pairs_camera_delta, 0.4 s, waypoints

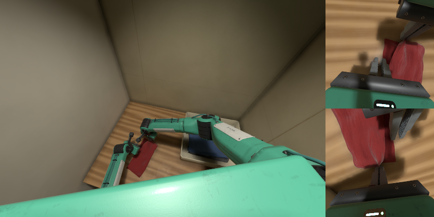R -94 228 927, 2 59 80, -87 -38 31, 2. L -188 277 914, 25 16 95, 88 38 -30, 11. Base. Head -9 52. Camera 906, 0 -62 -79

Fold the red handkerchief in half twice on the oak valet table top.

R: position x=+0 y=-5 z=-5 rotation rx=-0.6 ry=-0.4 rz=+0.3 grip=+2 | L: position x=+0 y=+1 z=+1 rotation rx=-0.1 ry=-0.2 rz=+0.1 grip=-1 | base forward=+0 left=+0 turn_left=+0.0 | head pan=+0.1 tilt=+0.2
